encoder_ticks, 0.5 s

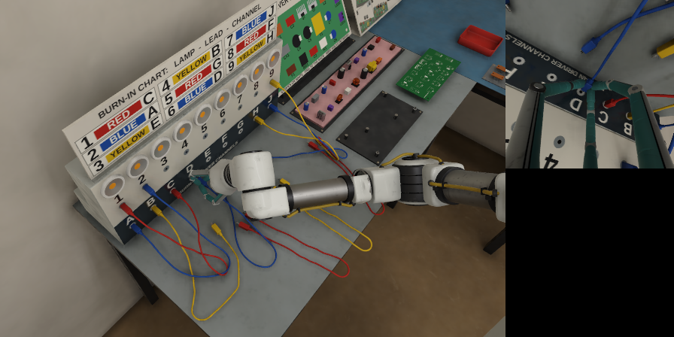R joints 35 25 -53 96 10 -77 -33, 706 -145 57, 62 -6 -79, 10 100 0, 7, tips 0 -15 199, 6 5 197, -5 5 197. Torso joints 452. Base. Camera 266 264 957, 32 -48 -82, -82 -57 1
2443,2335,1449,3140,2163,1177,1676,7,0,-15,199,6,5,197,-5,5,197,452,0,0,2048

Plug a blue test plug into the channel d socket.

2447,2333,1450,3132,2169,1182,1673,11,0,12,188,0,-13,191,1,-13,191,452,0,0,2048
